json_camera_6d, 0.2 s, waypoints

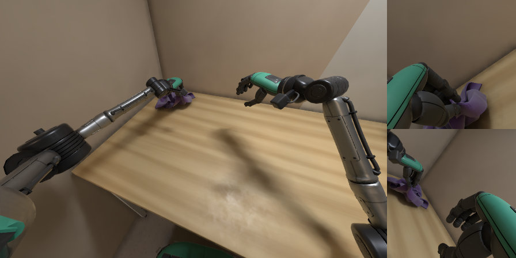R 185 -116 474, -22 29 93, -43 -89 18, 35, tips 15 22 124, 21 72 125, 4 72 125, -12 73 122, -27 75 109. L -69 -192 702, 15 30 94, -28 93 -25, 0, tips 14 -39 125, 22 -54 127, 3 -49 127, -13 -47 122, -28 -49 109. Base. Head 11 34. Camera 456, -3 -72 -70
{"right": {"position": [0.185, -0.116, 0.474], "rotation": [-0.877, 0.357, -0.322, -0.426, -0.887, 0.177], "gripper": 0.035, "thumb": [0.015, 0.022, 0.124], "index": [0.021, 0.072, 0.125], "middle": [0.004, 0.072, 0.125], "ring": [-0.012, 0.073, 0.122], "little": [-0.027, 0.075, 0.109]}, "left": {"position": [-0.069, -0.192, 0.702], "rotation": [0.948, 0.225, -0.224, -0.279, 0.926, -0.254], "gripper": 0.000, "thumb": [0.014, -0.039, 0.125], "index": [0.022, -0.054, 0.127], "middle": [0.003, -0.049, 0.127], "ring": [-0.013, -0.047, 0.122], "little": [-0.028, -0.049, 0.109]}, "base": [0.000, 0.000, 0.000], "head": [0.200, 0.600]}

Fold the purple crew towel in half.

{"right": {"position": [0.185, -0.116, 0.474], "rotation": [-0.877, 0.357, -0.321, -0.426, -0.887, 0.177], "gripper": 0.036, "thumb": [0.015, 0.021, 0.124], "index": [0.021, 0.072, 0.125], "middle": [0.004, 0.072, 0.125], "ring": [-0.012, 0.073, 0.122], "little": [-0.027, 0.074, 0.109]}, "left": {"position": [-0.062, -0.198, 0.676], "rotation": [0.949, 0.218, -0.229, -0.270, 0.936, -0.227], "gripper": 0.000, "thumb": [0.022, -0.084, 0.098], "index": [0.019, -0.026, 0.112], "middle": [0.006, -0.034, 0.117], "ring": [-0.013, -0.047, 0.122], "little": [-0.028, -0.049, 0.109]}, "base": [0.000, 0.000, 0.000], "head": [0.200, 0.600]}
